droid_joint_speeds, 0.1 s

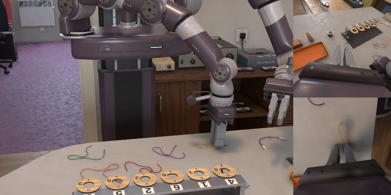R joints -50 76 15 43 -1 47 -39, 404 215 803, 0 -2 -100, -100 0 0, 20. L joints 37 35 65 50 -95 -57 -145, 536 318 927, 68 -54 -50, -62 -78 0, 14. Torso joints 767. Base. Camera 1310 -164 1303, -92 16 -35, 17 98 0

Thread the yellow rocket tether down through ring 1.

[0.00, 0.09, -0.03, -0.07, 0.00, 0.00, 0.00, 0.86, 0.00, 0.00, 0.00, 0.00, 0.00, 0.00, 0.00, 0.85, 0.000, 0.000, 0.000, 0.00]
